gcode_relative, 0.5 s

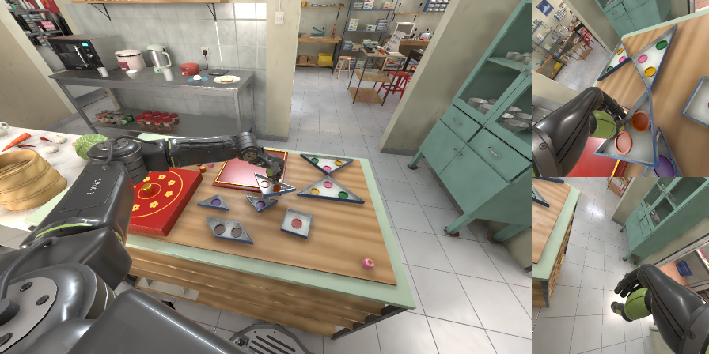R 289 -446 186, 0 0 -100, 97 -25 0, 15, tips 15 32 125, 21 62 125, 4 62 125, -12 62 122, -27 64 109. L 570 192 79, 1 0 -100, -91 42 -1, 0, tips 18 -42 124, 20 -55 126, 4 -51 125, -12 -46 120, -28 -50 109. Base. Head 22 43. Camera 97 31 567, 67 28 -69, 38 -92 0

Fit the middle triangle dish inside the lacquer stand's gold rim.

T1 G91 G1 X-0.1 Y0.4 Z0.2 A0.0 B0.0 C0.0 S14.7
T2 G91 G1 X17.7 Y121.2 Z0.1 A0.0 B-0.5 C-15.1 S0.0
T2 M100 (ring) 0.9 1.2 -1.1
